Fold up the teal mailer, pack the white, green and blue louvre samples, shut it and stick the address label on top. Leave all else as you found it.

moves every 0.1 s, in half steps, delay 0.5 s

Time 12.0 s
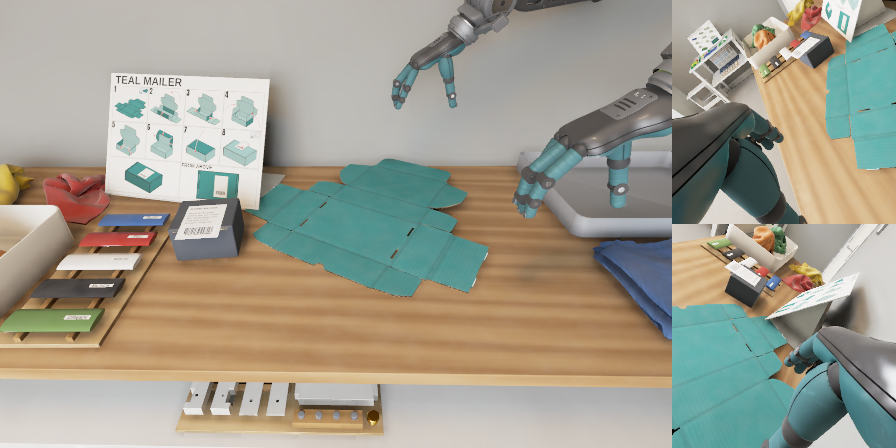C533 R546556457500600500400500501096t515488623i521606624m504606625r487607622e657492483 L571556352500600500600500499096t515512623i521394624m504394625r487393622e677497310

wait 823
R500502500 L500502500
R500510500e500510500 L500510500e500510500
R500524500e500524500 L500524500e500524500
R500538500e500538500 L500538500e500538500
R500550500e499544497 L500550500e499544502
R500554500e499546497 L500554500e499544502
R500546500e500544500 L500546500e500544500
R500542500e500544500 L500542500e500544500
R500542500e500544500 L500542500e500544500
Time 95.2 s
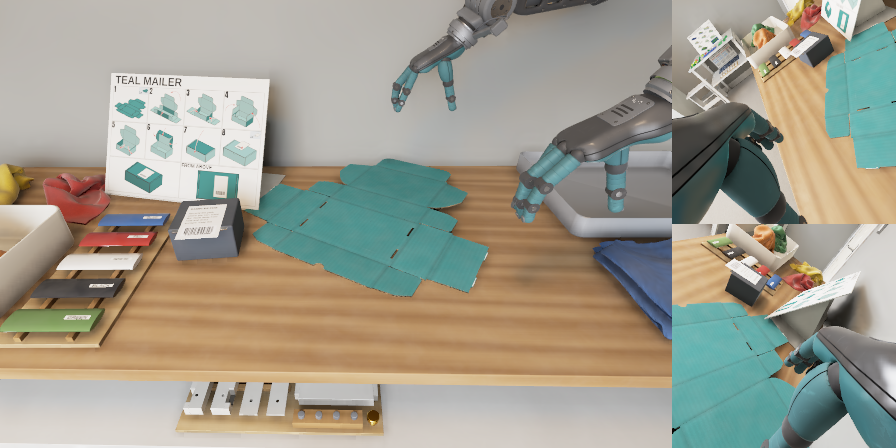C533 R546559457500600500400500501096t515488623i521606624m504606625r487607622e657497483 L571560352500600500600500499096t515512623i521394624m504394625r487393622e676501310

R501544498e500544500 L500544500e500544500
R500544500e500544500 L500544500e500544500
R500538500e499542502 L500538500e500544500
R500526500e501538503 L500526500e501538498
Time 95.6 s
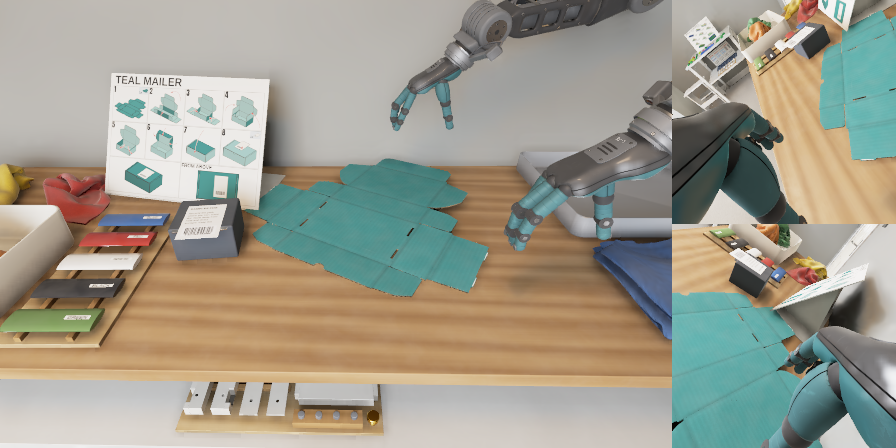C533 R546570457500600500400500501096t515488623i521606624m504606625r487607622e657506483 L571570352500600500600500499096t515512623i521394624m504394625r487393622e676511310

hold
hold
hold
hold
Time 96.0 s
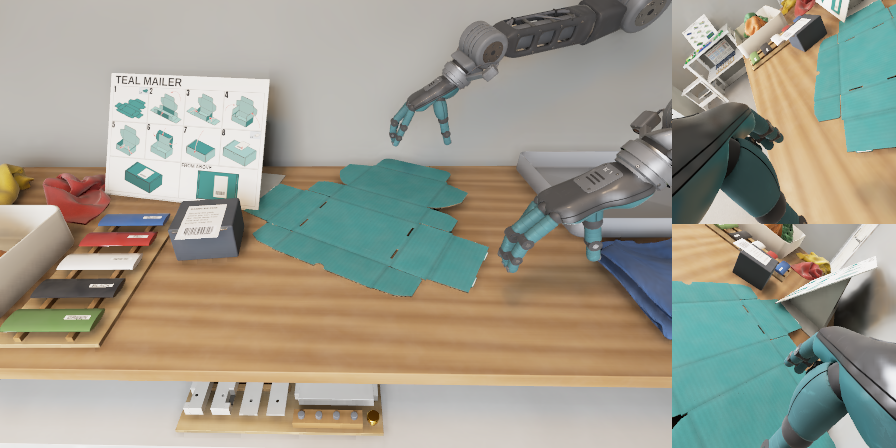C533 R546579457500600500400500501096t515488623i521606624m504606625r487607622e657515483 L571580352500600500600500499096t515512623i521394624m504394625r487393622e676520310

hold
hold
hold
hold
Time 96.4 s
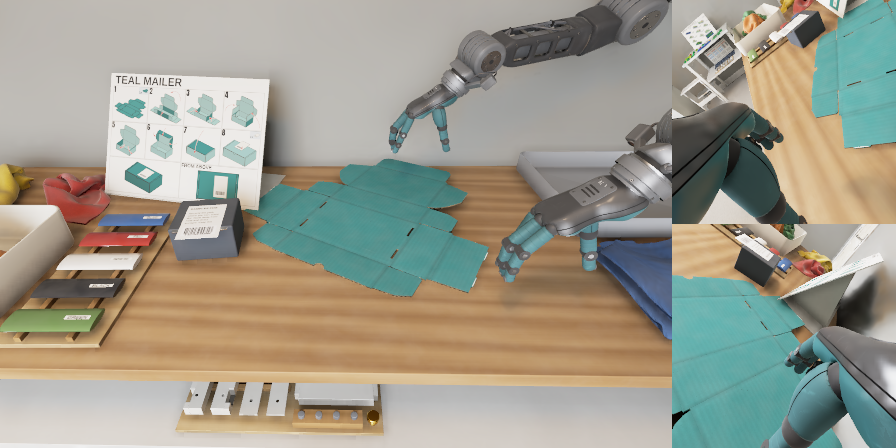C533 R546581457499600500400499501096t515488623i521606624m504606625r487607622e657518483 L571582352500600500600500499096t515512623i521394624m504394625r487393622e677522310

R504520498500504500500t500502501i500498501m500498500r500498500 L491510518500504500500r500501500
R507540497500508500500t500506502i500497501r500495500 L480522539500506500500r500503500
R510552495500510500500t500504501i500496501m500496500r500496500 L469534561500510500500t500491502i500505501m500503500r500503500
R509554496500512500500t500511503i500493502m500495500r500495500 L462542576500514500500t500496501i500504501m500505500r500504500e431506523
R509556496500512500500t500503500i500496500 L456546586500516500500t500497501i500504501m500505500e411500515
R509556496500512500500t500507501i500496501m500498500r500495500 L453548584500516500500t500492501i500505501m500502500r500504500e402492517
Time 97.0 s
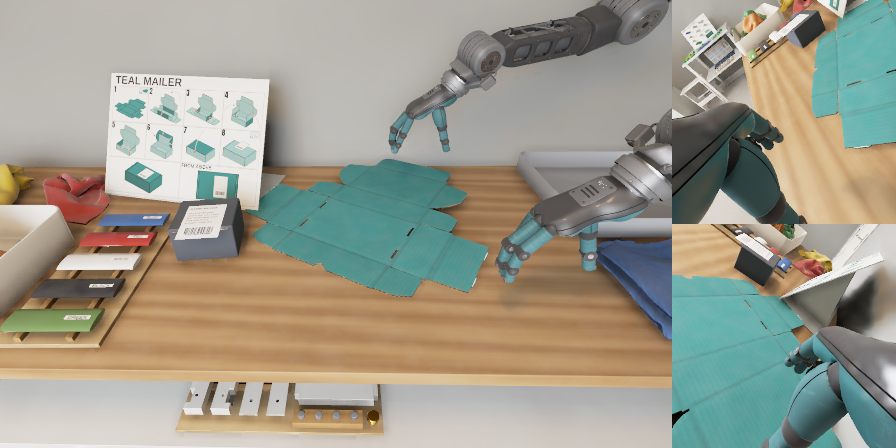C533 R546581457499600500400499502096t515488623i521606624m504606625r487607622e657518483 L571582352500600500600500498096t515512623i521394624m504394625r487393622e676523310

R509556496500512500500t500516502i500491502m500496501r500497500 L454550589500516500500t500498500i500503500m500503500e411490541
R510556495500512500500t500500499i500498499m500496500 L455550587500516500500t500491501i500505501r500504500e423490563
R508548495500508500500r500499500 L459546585502514501500t500501499i500501499m500504500e431486573
R506540499t500490497 L464542574502512501500t500492501i500504501r500503500
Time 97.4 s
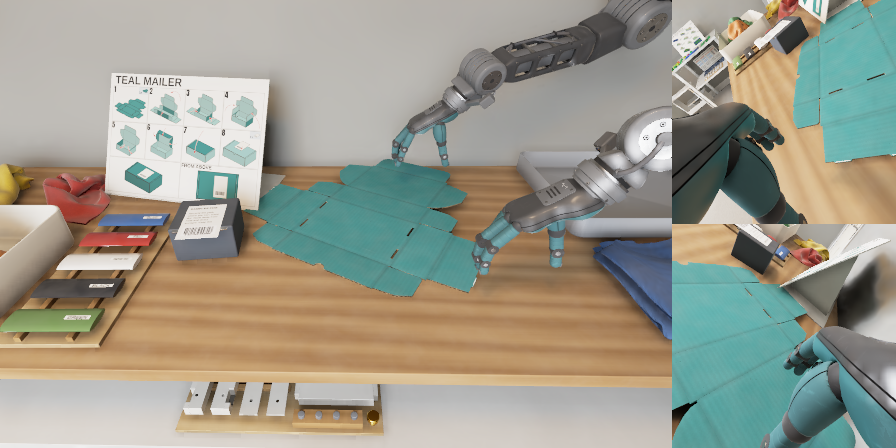C533 R548592456500600500400500510089t515496625i521599626m504601625r488601622e658521476 L565590366500600500599500490093t515507624i521399625m504397625r488397622e662524316

R502530501t500503500i500499500m500497500 L474538552502510501500t500502499i500500499m500503500
R503526499t500499500i500501500m500499500 L485536531500506500500t500492500i500504500m500504500r500501500
Rt500499500 L495534511t500504499i500497499m500501500e470486521
R504510498m500501501 L499528502i500498500e476488509
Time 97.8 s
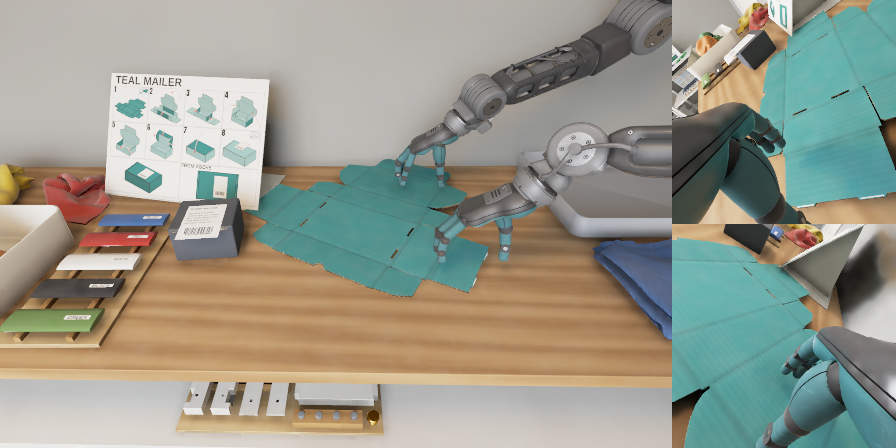C533 R550604455500600500402500518075t515504626i521593627m504597626r488597622e657522470 L555600385500600500598500478083t515501625i521403626m504401625r488402622e645522328

L500516496
Rt500498499m500502501 Lt499504500
Rm500503501 Lt499504500m499496501
Lm499495501
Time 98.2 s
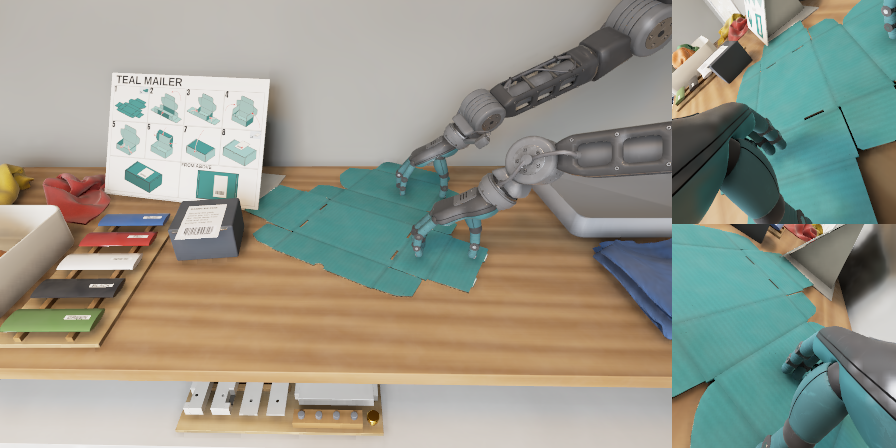C533 R550609455499600500402499519080t515500625i521595626m504594625r488597622e655522468 L550608395500600500596500473076t515497625i521407626m504405625r488404622e636518338

Lt500502499
Rm501503501 Lm500494501
Rt500501501
Lm500494501
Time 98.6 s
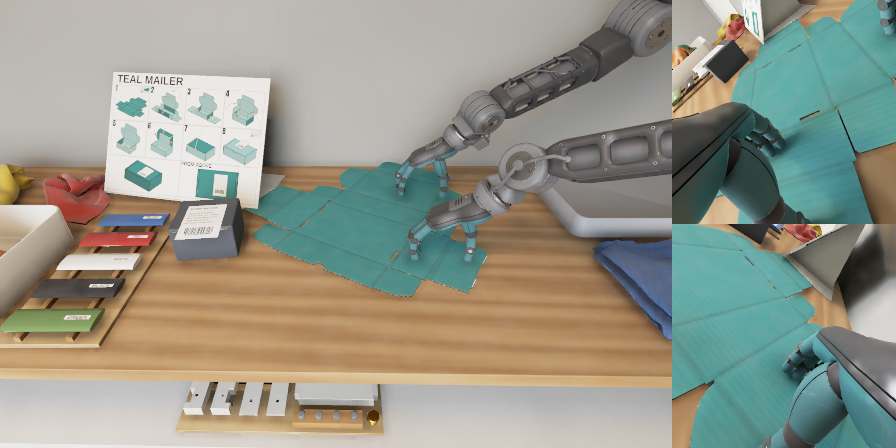C533 R549609455498600500402498519082t515498624i521596625m504595625r488597622e655522468 L549610396499600500596501473081t515501625i521404626m504407625r488404622e635517338

Lt500499500m500494501
hold
Rt501500500 Lm500494501
Rm500502501 Lm500494501
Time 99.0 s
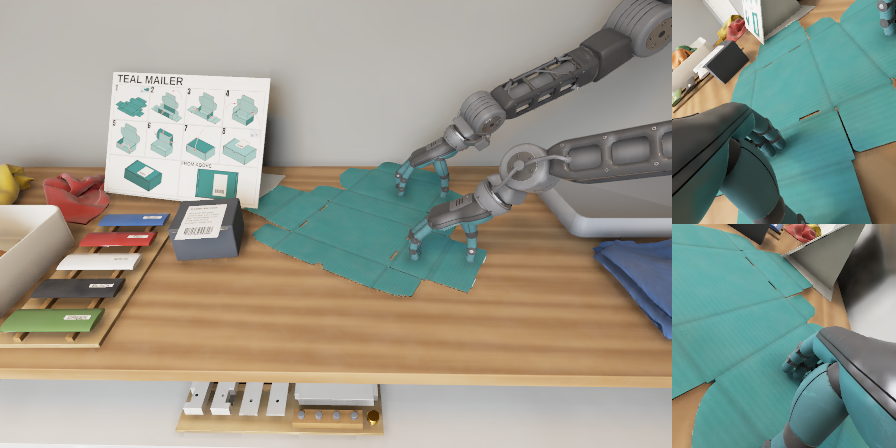C533 R550609455498600500402498519084t515497624i521596625m504596625r488597622e655522467 L550610396499600500596501472084t515504624i521404626m504406625r488404622e635517338

Lt500499501
Lm500494501
R514510497 L512510491
R525510490m500501501 L521510485m499494501
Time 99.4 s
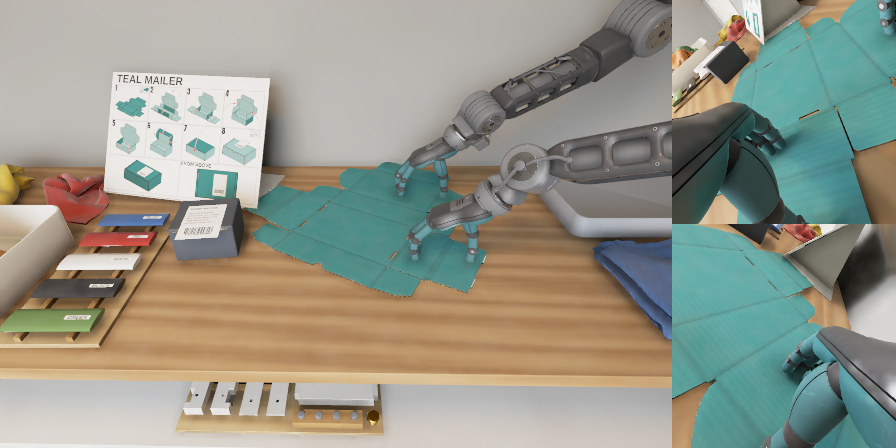C533 R550609455498600500402498519083t515498625i521596625m504597625r488597622e655522467 L550610395498600500596502473084t515503624i521404626m504405625r488404622e635517338

R537510483 L532510480m499498501
R540510480t500501500i500499500m500499501 L539510475t500494501i500504501m499505500
R540510480t500507501i500495501m500496500e526502504 L542510474t501483501i500510501m500512500
R540508480t500515501i500491501m500493500e521500515 L542510474t501471499i500516501m500515499
R540510480t501518501i500490501m501492500e519500514 L541510476t501472498i499515501m500513500
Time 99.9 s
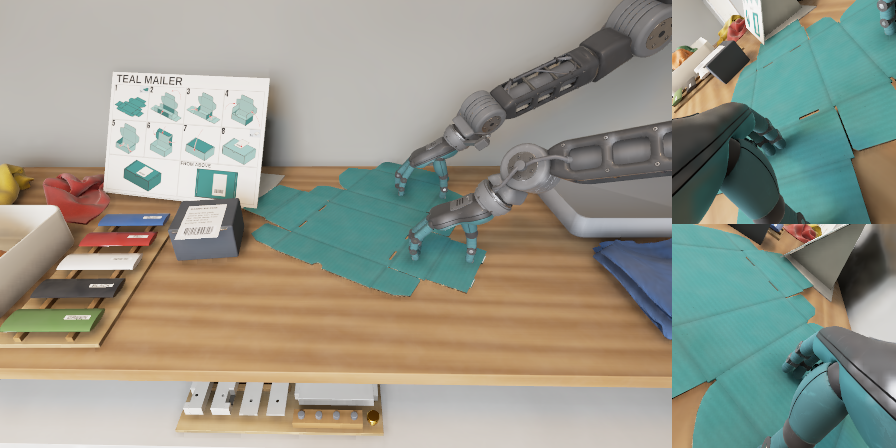C533 R550609455498600500402498519084t515498625i521596625m504599625r488597622e657523467 L550610395498600500596502473083t515501625i521404626m504402626r488404622e636518336

R540512480t502509500i500495500m500494500e523502505 L539510475t500487499i500509500m500505500r500506500
R532512482t503498500i500501500e520502498 L530510479t499502500i500502500m500498500
Rt504490500i500504500m500499500 Lt499511500i500500499m500495500r500499500
Rt503487500i500505500m500501500 Lt499515500i500498499m500495500
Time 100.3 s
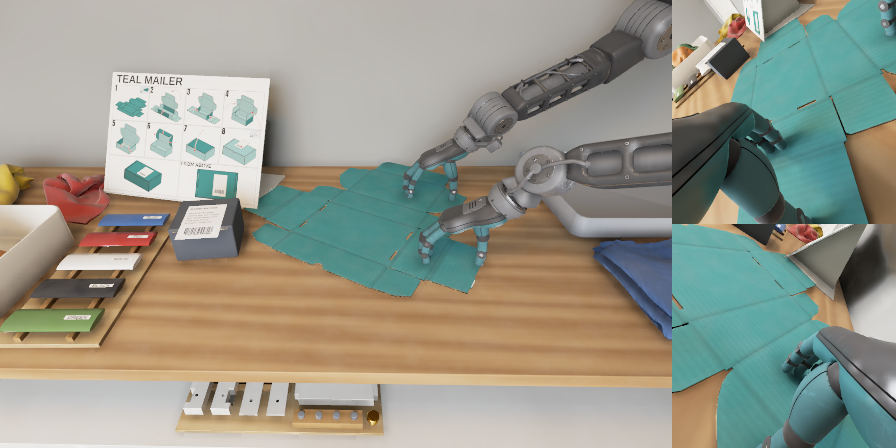C533 R556609451499600500402499519078t514503625i521593626m504600625r488597622e662523468 L556610392499600500596501473070t516492626i521409626m504404625r488404622e643521330

Rt503487500i500505499 Lt499513500i500498500m500496501
Rt502488500i500504499m500502500 Lt499516499i500494500m500495501r500499500
Rt501490499i500503499 Lt500513499i500493500m500493501r500499500
Ri500502500 Lt500509499i500494499m500492501
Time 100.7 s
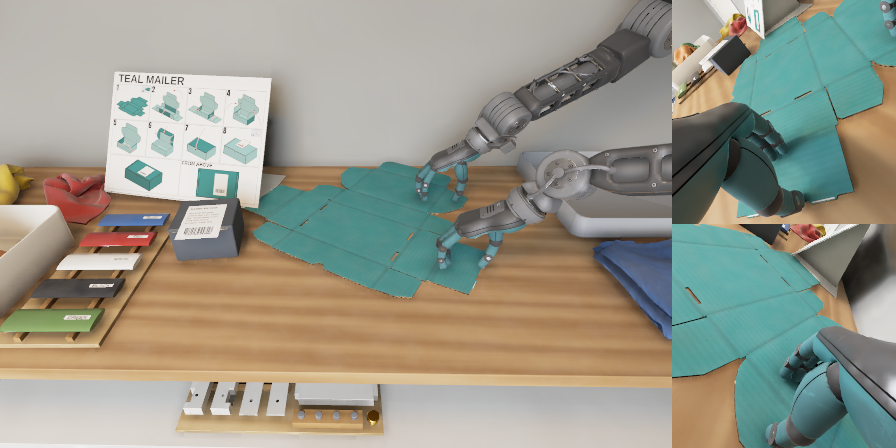C533 R561609448499600500402499518058t512517625i521588626m504593625r488597622e665523469 L561610389498600501596502473051t516478625i521412627m504412625r488409622e647522326

Rt501494499 Li500494499m500492501
Ri500501500 Li500494499m500492501
Rm500500501 Li500494499m500492501
Rt500498500 Li500501500m500491501
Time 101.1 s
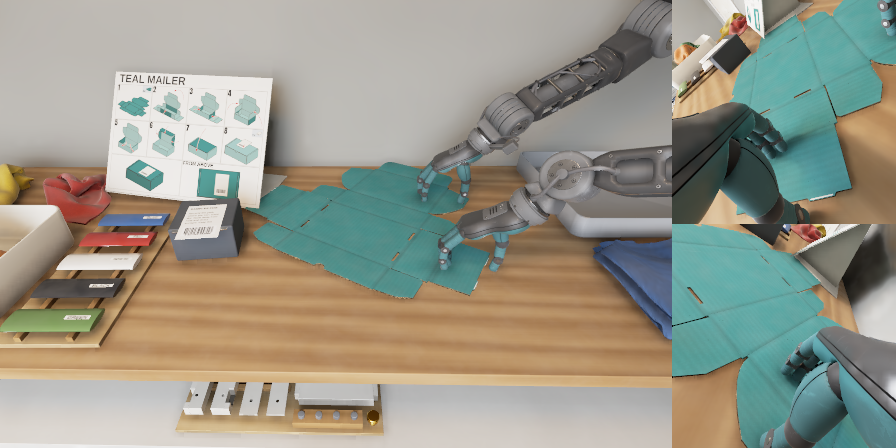C533 R562609448499600500402499518071t514507625i521593625m504593625r488597622e665523469 L562610388499600500596502473073t515496625i521408626m504409625r488404622e647522326

hold
Lm500490501
Li500501500m500490501
Lm499489501
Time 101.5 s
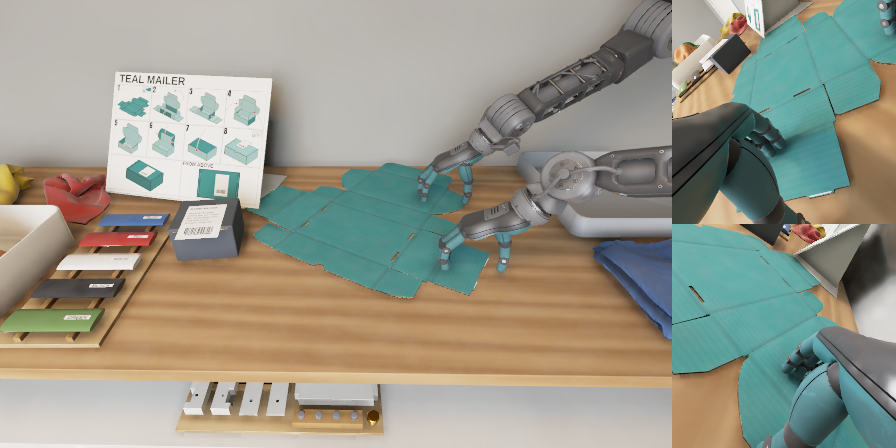C533 R562609448499600500402499519079t515501624i521595625m504595624r488597622e666523469 L562610388498600500596502473083t515502625i521402625m504407625r488404622e647522326

Lm499489500
hold
hold
hold
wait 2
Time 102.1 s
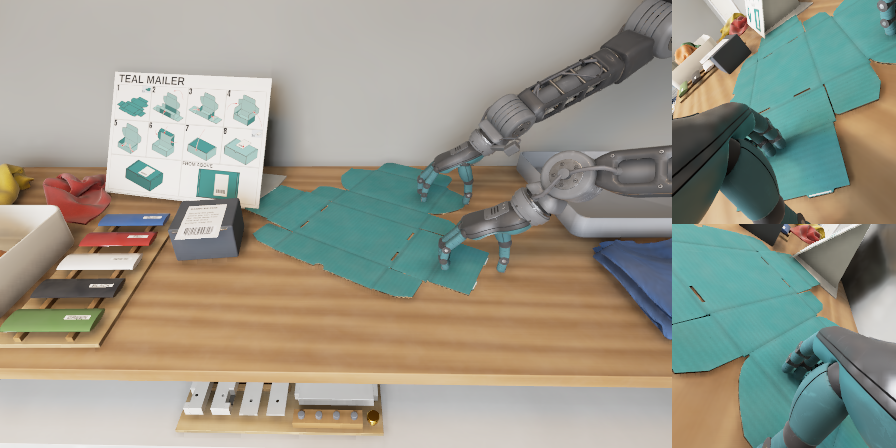C533 R562609448498600500402498519081t515499624i521595625m503596625r488597622e666523469 L562610388498600500596502473083t515502624i521404625m504404625r488404622e647522326

Lm500494501
Lm500495501
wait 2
Lm500496501
hold
Lm500497501
hold
Lm500497501
Lm500498501
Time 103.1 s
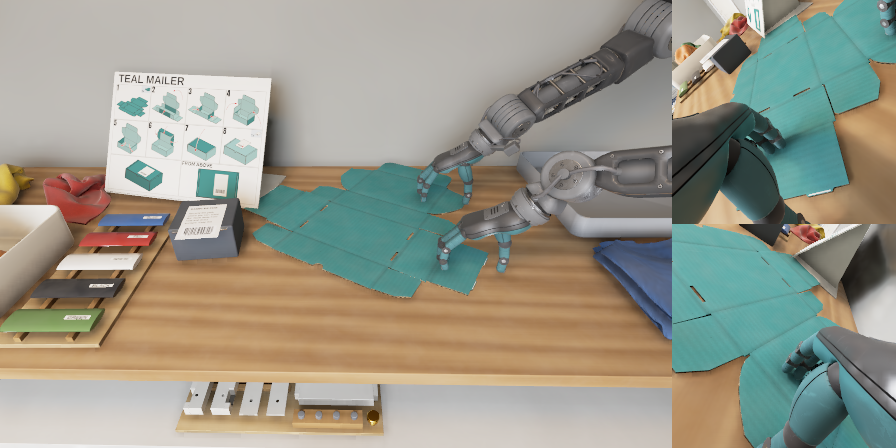C533 R562609448498600500402498519081t515499624i521595625m503596625r488597622e666523469 L562610388498600500596502473084t515502624i521404625m504402625r488404622e647522326

hold
hold
Lm500499501
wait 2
Lm500499500
hold
Lm499500500
hold
Lm500501501
hold
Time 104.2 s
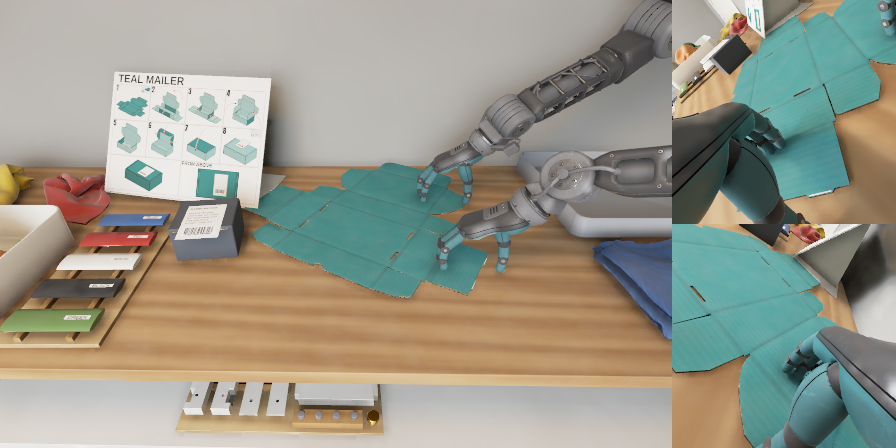C533 R562609448498600500402498519082t515499624i521595625m503596625r488597622e666523469 L562610388498600500596502473084t515502624i521404625m504402625r488404622e647522326

Lm500502501
hold
hold
Lm500502501
hold
Lm500503501
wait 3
R503488502 L503488499m500503501
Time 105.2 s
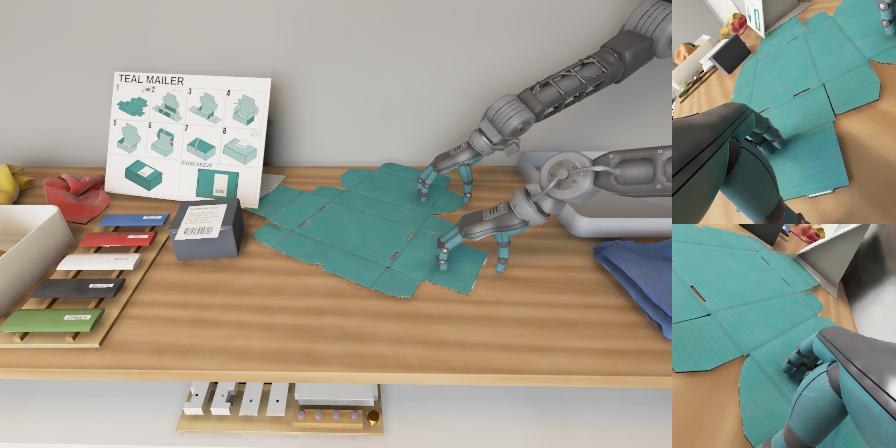C533 R562609448498600500402498518082t515499624i521595625m503596625r488597622e666523469 L561610388498600500596502473084t515502624i521404625m504403625r488404622e647522326

R498470503500502496500t500504500i500497500m501497500r500498500 L502468497
R488464509499506494500t500501500i500499500m501497500 L514452485499506497500
R480470513497510493500t500503500i500497500m500496500r500495500 L533448466501514498500m500499500
R481480516497514493500t500507500i500496500 L553450453501520498500m500498499
R483488516498514492500t500504500i500495500m500495500r500496500 L560452453500520500500
R482490517498514492500t500508500i500495500m500497500r500497500 L550460461500516500500
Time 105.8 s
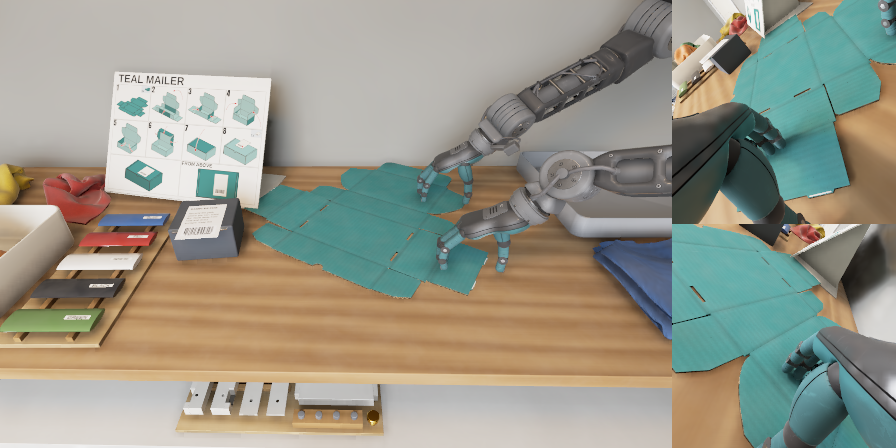C533 R562608448499600500402499519081t515499624i521595625m504596625r488597622e666523470 L562608388499600500596501473083t515502624i521404625m504405626r488404622e647522325

R481490519498514492500t501518499i500490500m500493499r500495500 L536472473501512498500
R481490519498516492500t500505500i500497500m500498500 L517486484
R481490519497516493500t501513499i500491500m500494500r500494500
R481490519497514493500t499494500i500501500m500497501r500496500
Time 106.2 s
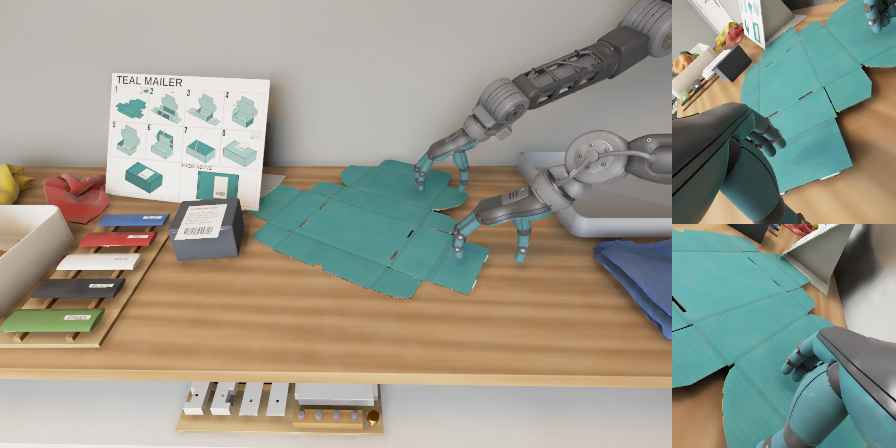C533 R559602451503600499404504526071t515505624i521591625m504591625r488592622e663523470 L569597381500600500593500463083t515502624i521404625m504405625r488404622e655521308

R485494517500512493500i500501500
R490494508500508496500i500503500
L500500500
hold
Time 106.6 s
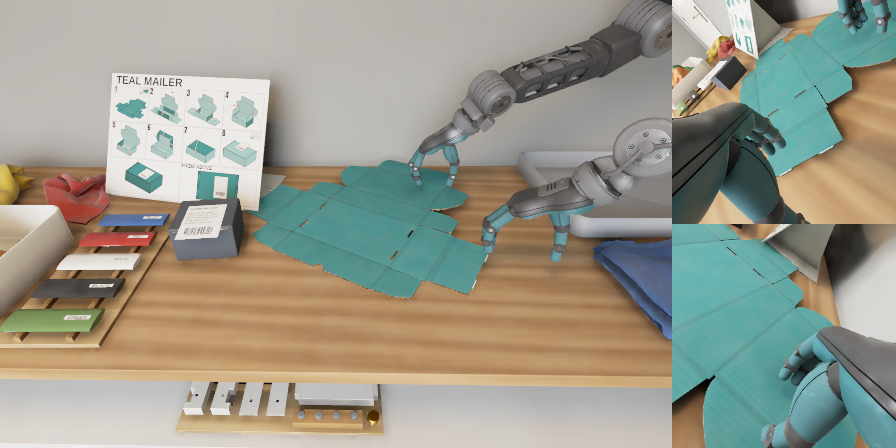C533 R555600454509599496408510537054t515516624i521583625m504586625r488587622e658523468 L576592376500600500590500456083t515502624i521404625m504404625r488404622e657519300

hold
hold
hold
hold
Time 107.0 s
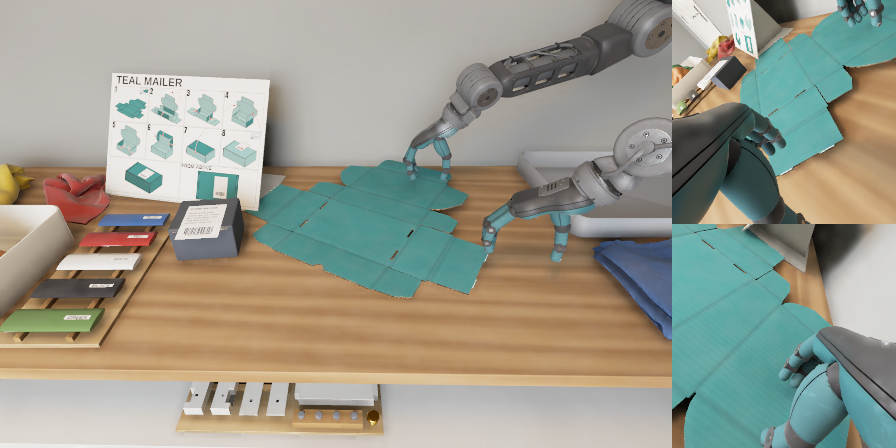C533 R553598457513599494411514543056t515512624i521583625m504583626r488583622e655522468 L575592376500600500590500457083t515502624i521404625m504404625r488404622e657519300

hold
hold
hold
hold
hold
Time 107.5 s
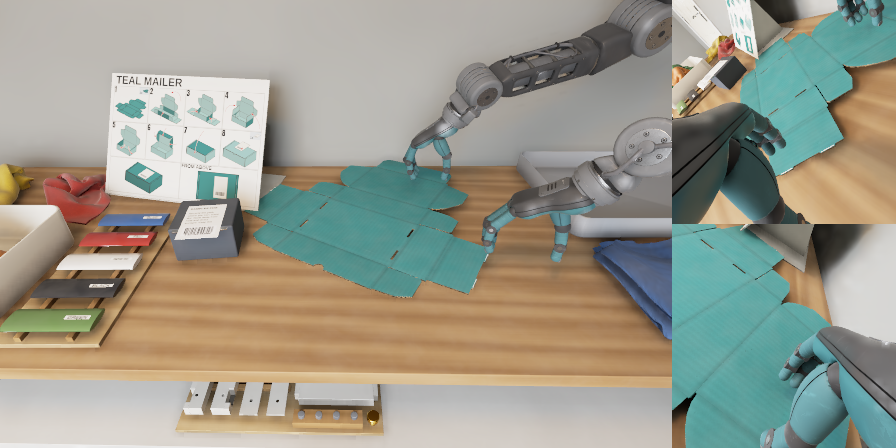C533 R553598457513599494411514543057t515511624i521583625m504583626r488583622e655522468 L576592376500600500590500457083t515502624i521404625m504404625r488404622e657519300

hold
hold
B503500500
B512500500
